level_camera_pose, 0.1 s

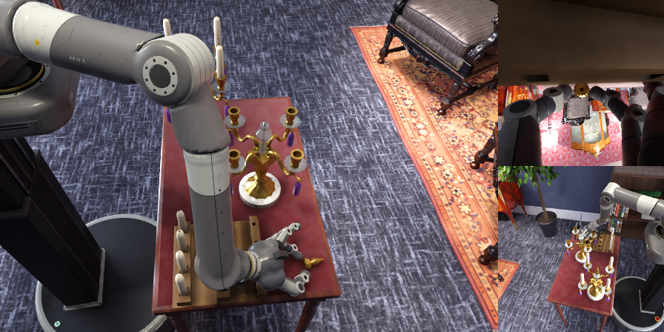R 147 894 401, 71 64 29, -28 -12 95, 27, tips 0 -26 176, 30 96 176, 0 24 178, -30 95 177. Base. Camera 917, 2 78 63, 100 -2 0
R537724350571564529472488595027t500500500i500500500m500500500r500500500 B500500500

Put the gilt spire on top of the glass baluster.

R537724350571564529472488595042t500493500i500522486m500507500r500518490
